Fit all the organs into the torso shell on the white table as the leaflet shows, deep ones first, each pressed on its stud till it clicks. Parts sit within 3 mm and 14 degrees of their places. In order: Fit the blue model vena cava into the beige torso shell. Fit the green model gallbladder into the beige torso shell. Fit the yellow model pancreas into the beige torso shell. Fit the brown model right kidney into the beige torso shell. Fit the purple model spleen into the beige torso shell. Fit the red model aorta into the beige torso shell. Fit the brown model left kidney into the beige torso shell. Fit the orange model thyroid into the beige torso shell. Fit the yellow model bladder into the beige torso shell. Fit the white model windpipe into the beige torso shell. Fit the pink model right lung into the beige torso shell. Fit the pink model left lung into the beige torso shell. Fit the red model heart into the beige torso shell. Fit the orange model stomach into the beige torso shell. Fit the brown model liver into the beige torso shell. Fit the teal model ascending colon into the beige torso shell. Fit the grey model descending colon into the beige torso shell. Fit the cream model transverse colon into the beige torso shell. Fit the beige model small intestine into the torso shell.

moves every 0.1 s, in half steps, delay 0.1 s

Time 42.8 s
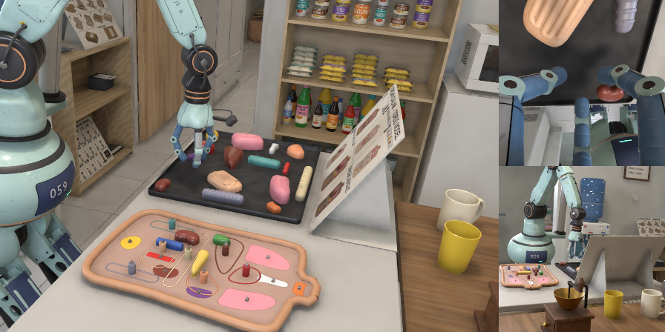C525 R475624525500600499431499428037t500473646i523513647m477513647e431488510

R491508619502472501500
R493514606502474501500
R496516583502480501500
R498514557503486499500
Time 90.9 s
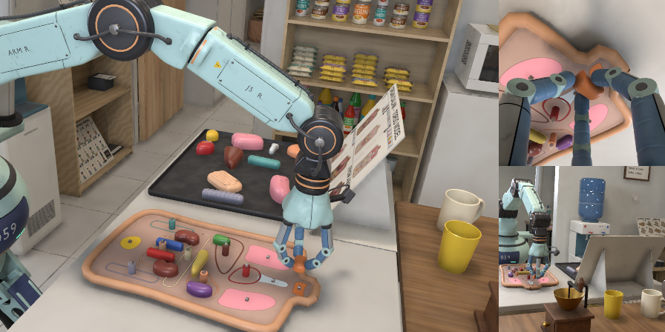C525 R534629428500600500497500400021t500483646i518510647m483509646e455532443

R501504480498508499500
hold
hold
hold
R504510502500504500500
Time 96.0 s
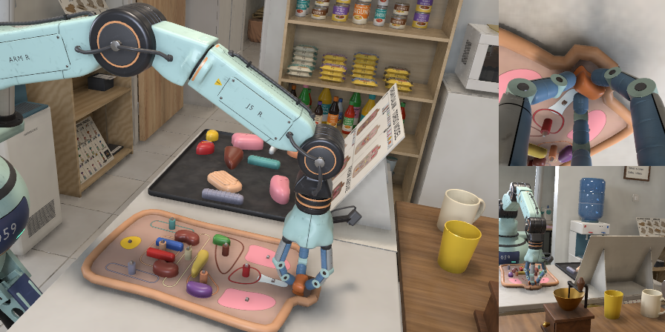C525 R534634425500600500483500401020t500484646i518510647m484508646e456537440

hold
hold
R497504501500512500500
R496508500500522500500
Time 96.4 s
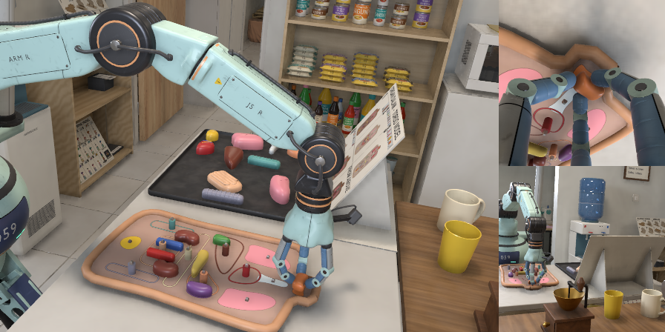C525 R534634425500600500482500402020t500484646i517510647m483507646e456537440

R498510499500516500500
R500512500
R500514500
R500516500i492495497m507500498
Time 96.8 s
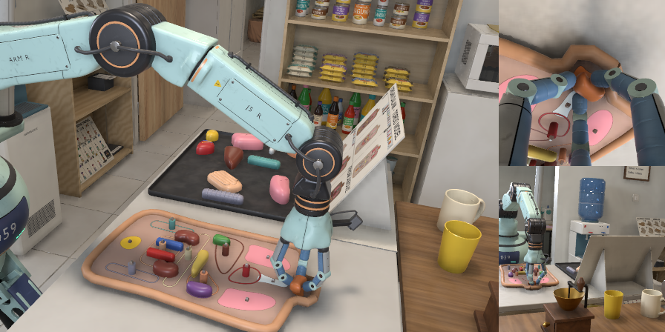C525 R534636425501600500473500404019t500484646i517510646m483506646e456537440

R498516499
R498516499
hold
hold
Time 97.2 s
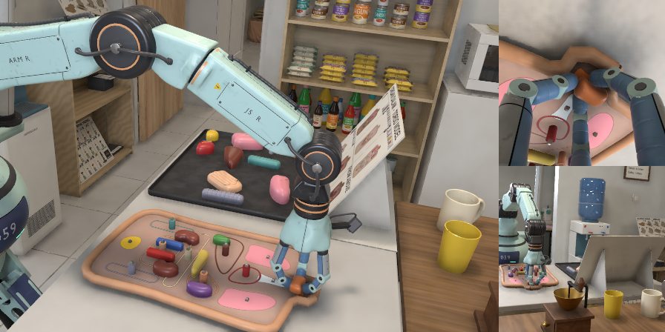C525 R534637424501600500473500404017t500486645i516509646m483507646e456538440

R500512500
R500514500
hold
hold
R499518502i492498497m508501497
hold
Rt500501499i492496497m507498497
R500518500
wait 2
R499504502
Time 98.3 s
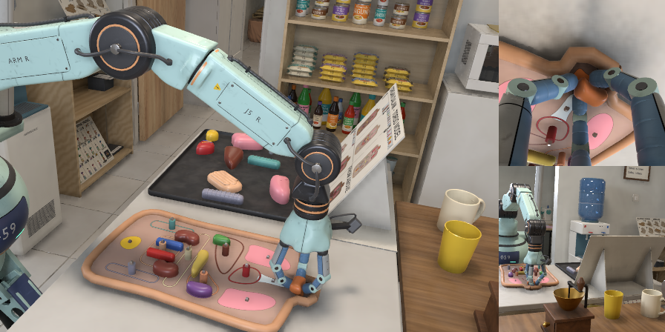C525 R534637424501600499473500404017t500486644i516508645m483507645e457538440

R499492502
R499484502
R500480500t500501500i493497497m506500499
R500488500i494498498m504500499
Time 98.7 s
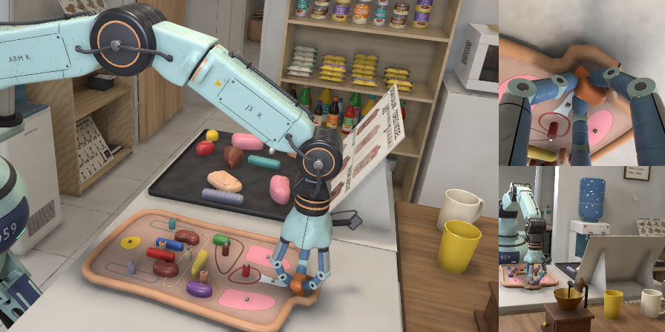C525 R534635425500600500473500404018t500486644i517508646m483507645e456537440

Rt500501500
hold
hold
R498486517500492500500
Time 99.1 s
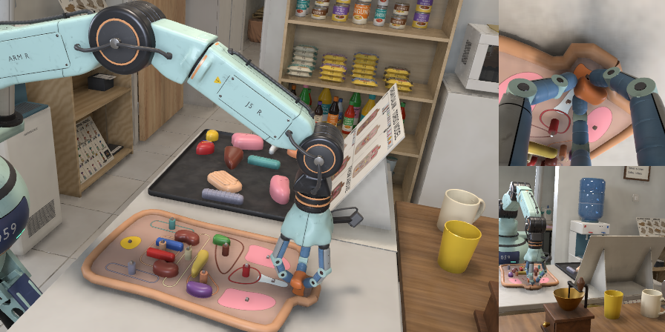C525 R534634425500600500473500404019t500485645i517508646m482507646e456536440

R497470537500482500500
R493460566500470500500
R489460591502458501500
R489472613502448501500
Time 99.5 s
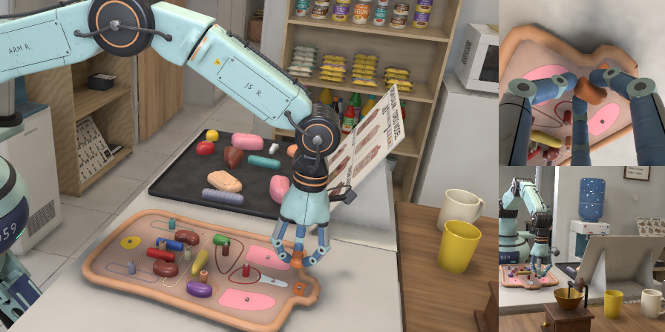C525 R533627435500600500490500400019t500485645i517508646m482507646e455530444

R489492622500444500500i493498497m505499498
R487500626500442500500t500502499i492497497m506498498
R487500626502442501500t500503499
R487502626502440501500i491496496m507498497
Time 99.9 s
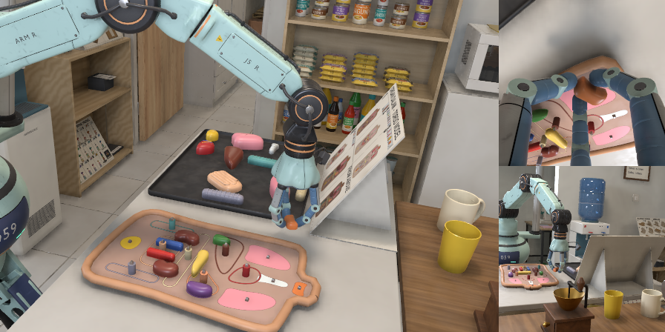C525 R530625466500600500538500407018t500486645i516508646m482507646e452523460

R488506624500442500500
R488512615500448500500
R489514600502454501500
R492514572502466501500t500501500i494498498m504500499
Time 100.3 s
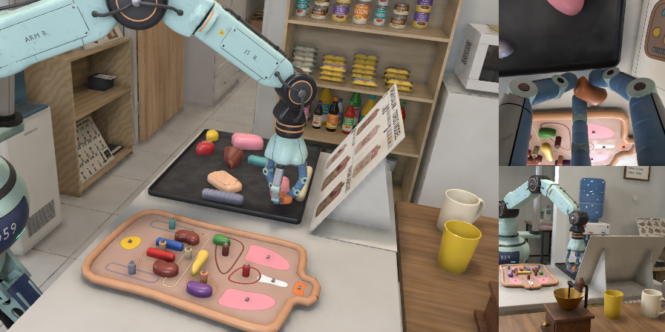C525 R528627489500600500569500427018t500486645i516508646m482507645e452524470

R497512546502478501500
R498512521t500501499
R499516506500498500500
R500522500i494498497
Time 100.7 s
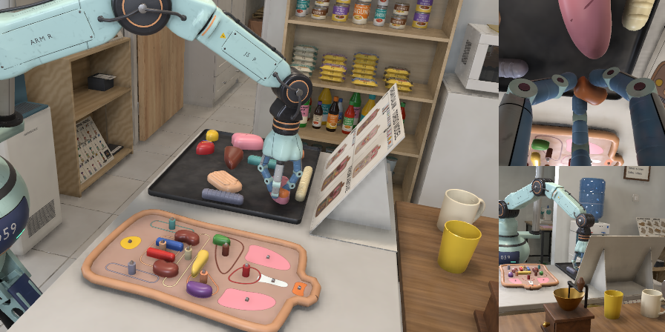C525 R527630497500600500578500438019t500485645i517508646m482507646e452527476

R500524500
R501526498m504499499
R501526498
R500524500
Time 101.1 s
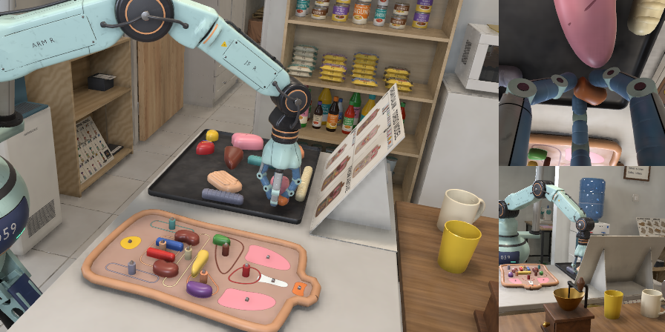C525 R527635497500600500578500438019t500485645i516508646m482507646e454530477

R500518500m505499498
R500510500
hold
hold
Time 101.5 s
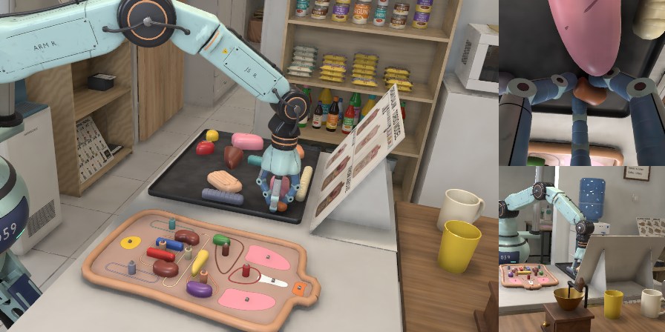C525 R527638497500600500578500438018t500485645i516508646m482507646e454533477

Rt500501500i496499499m503499499
Ri499500500m501500500
Rt500499500i501501500m499501500
Rt500497500i503501500m497502500
Rt500494500i504502500m496503500
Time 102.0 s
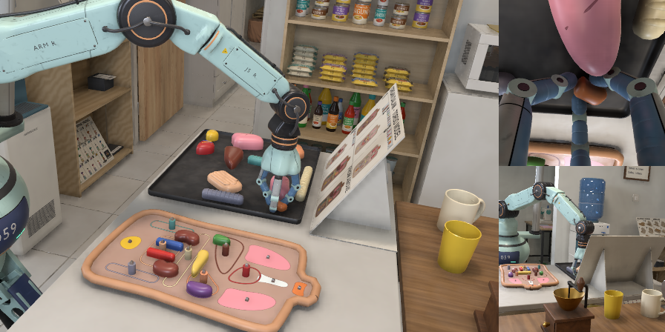C525 R527638497500600500578500438021t500485645i517509646m481507646e454533477

Rt500492501i505503500m496504500
Rt500493501i503503500m498503500
Rm500503500
R500498500
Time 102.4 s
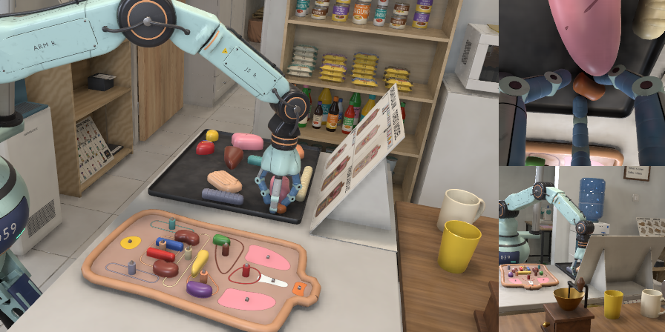C525 R527638497500600500578500438033t500476646i522512646m477511646e454533477

R500486500t500499500
R500470500
R500458500
R500452500
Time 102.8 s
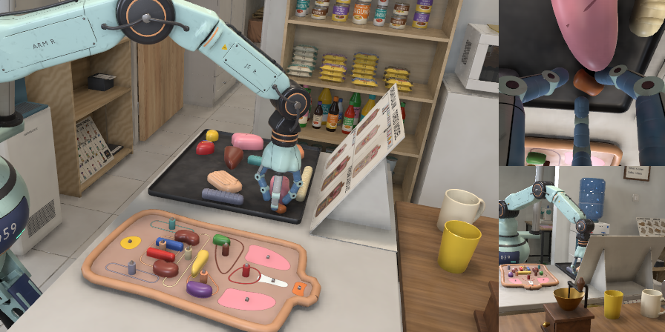C525 R527635497500600500578500438034t500475646i522512646m478513646e454531477

R500456500
R500464500
R500480500
hold
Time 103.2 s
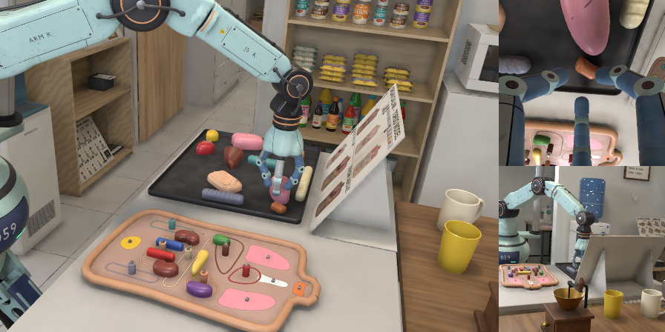C525 R527625497500600500578500438034t500475646i522512646m478513646e451525476

hold
hold
R498506486500516500500t500494500i505503500m495503500
R497512471500534500500
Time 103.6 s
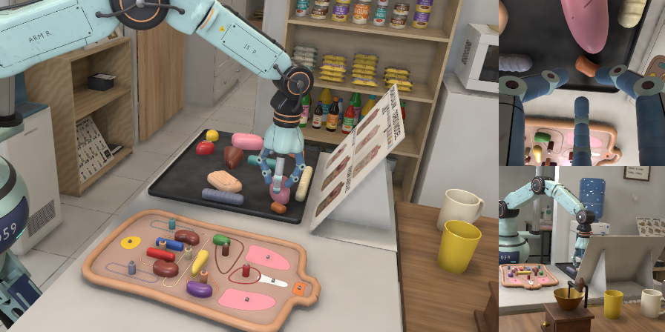C525 R527625497500600500577500437034t500475646i522512646m478513646e451525476

R496514464500542500500
R495516466500538500500
R497526480500524500500
R499538493
